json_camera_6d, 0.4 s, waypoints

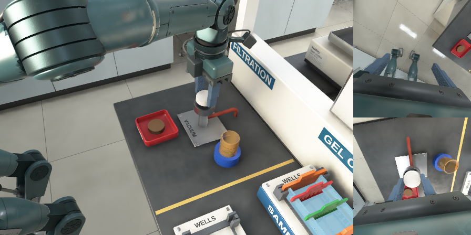R 68 -54 655, 1 68 73, 46 65 -61, 42. L -278 -271 689, 1 68 73, 67 54 -51, 110. Camera 554, -1 -68 -73
{"right": {"position": [0.068, -0.054, 0.655], "rotation": [0.886, -0.343, 0.311, 0.463, 0.647, -0.606], "gripper": 0.042}, "left": {"position": [-0.278, -0.271, 0.689], "rotation": [0.744, -0.490, 0.454, 0.668, 0.540, -0.512], "gripper": 0.110}}

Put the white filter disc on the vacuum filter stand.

{"right": {"position": [0.068, -0.046, 0.664], "rotation": [0.884, -0.346, 0.313, 0.467, 0.645, -0.605], "gripper": 0.038}, "left": {"position": [-0.278, -0.271, 0.689], "rotation": [0.744, -0.490, 0.454, 0.668, 0.540, -0.512], "gripper": 0.110}}
